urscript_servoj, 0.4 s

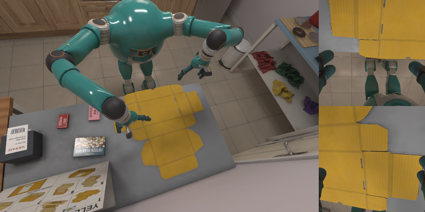R joints 130 65 -84 73 -62 89 -52, 609 -180 121, 0 26 -97, -1 -97 -26, 126, tips 0 -75 146, 12 74 147, -12 74 147. L joints 129 70 -60 103 -64 107 -21, 460 156 193, -1 -9 -100, 0 -100 9, 106, tips 0 62 146, 12 -61 147, -12 -61 147. Torso joints 347. Base. Camera 810 -226 798, -35 26 -90, 31 94 15
servoj([2.2762, 1.1313, -1.4636, 1.2689, -1.0844, 1.5478, -0.9037]) # right
rq_move(0) # right
set_thumb([0.000, -0.075, 0.146]) # right
set_index([0.012, 0.074, 0.147]) # right
set_middle([-0.012, 0.074, 0.147]) # right
servoj([2.2471, 1.2195, -1.0412, 1.7890, -1.1157, 1.8717, -0.3623]) # left
rq_move(41) # left
set_thumb([0.000, 0.062, 0.146]) # left
set_index([0.012, -0.061, 0.147]) # left
set_middle([-0.012, -0.061, 0.147]) # left
set_torso([0.347])
set_base([0.000, 0.000, 0.0000])

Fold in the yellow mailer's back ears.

servoj([2.2770, 1.1314, -1.4634, 1.2685, -1.0841, 1.5488, -0.9036]) # right
servoj([2.1771, 1.1772, -1.1054, 1.5203, -1.1934, 1.7468, -0.6357]) # left
rq_move(94) # left
set_thumb([0.000, 0.052, 0.146]) # left
set_index([0.012, -0.043, 0.147]) # left
set_middle([-0.012, -0.043, 0.147]) # left
